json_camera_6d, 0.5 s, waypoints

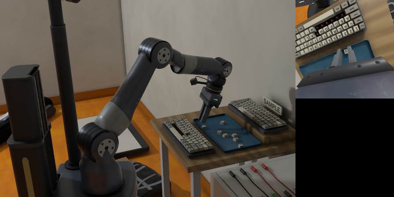R 224 82 1829, -29 91 29, -19 -35 92, 20. Camera 816, -6 -93 -37
{"arm": {"position": [0.224, 0.082, 1.829], "rotation": [-0.938, -0.215, -0.273, -0.187, -0.349, 0.918], "gripper": 0.020}}

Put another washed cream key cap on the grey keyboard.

{"arm": {"position": [0.226, 0.104, 1.839], "rotation": [-0.938, -0.210, -0.276, -0.192, -0.350, 0.917], "gripper": 0.020}}
